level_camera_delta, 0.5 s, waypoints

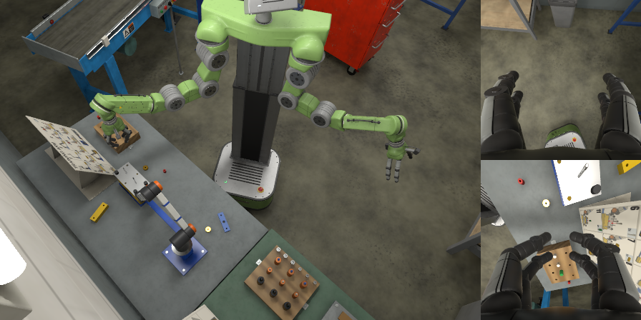R -518 1276 849, -1 100 -1, -85 -1 -53, 28, tips 19 -22 146, 18 22 146, -18 22 147, -18 -22 146. L 764 1244 712, 42 87 -27, -61 5 -79, 126, tips 18 74 147, 18 -74 147, -18 -74 147, -18 74 147. Base. Camera 1505, 3 86 51, 100 -4 0

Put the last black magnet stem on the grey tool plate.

R475611669501528499501t500500500i500500500m500500500r500500500 L500500500i500500500m500500500 B500500500
